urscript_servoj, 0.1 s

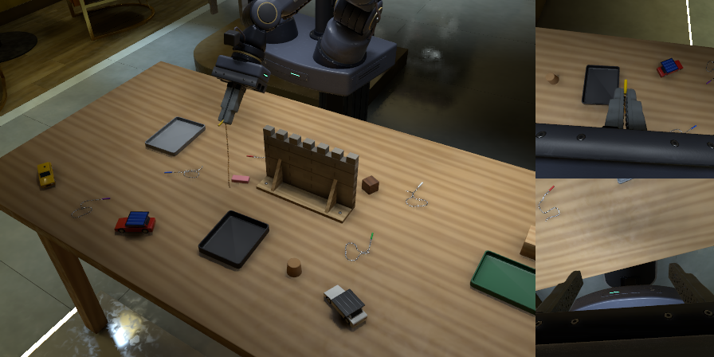R joints -45 25 -4 90 -14 79 45, 377 6 300, 0 0 -100, 0 -100 0, 110. L joints 12 31 14 83 120 -31 -137, 671 315 249, 68 14 -72, 21 -98 0, 3. Torso joints 509. Base. Camera 1207 1009 813, -52 -56 -65, -70 71 -6
servoj([-0.7874, 0.4303, -0.0719, 1.5710, -0.2362, 1.3810, 0.7912]) # right
rq_move(0) # right
servoj([0.2169, 0.5395, 0.2426, 1.4440, 2.1019, -0.5482, -2.3872]) # left
rq_move(249) # left
set_torso([0.509])
set_base([0.000, 0.000, 0.0000])

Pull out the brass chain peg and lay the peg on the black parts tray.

servoj([-0.7874, 0.4308, -0.0718, 1.5705, -0.2358, 1.3821, 0.7910]) # right
servoj([0.3096, 0.6456, 0.3215, 1.2381, 2.1940, -0.6099, -2.5805]) # left
rq_move(255) # left
set_base([0.000, 0.000, 0.0001])
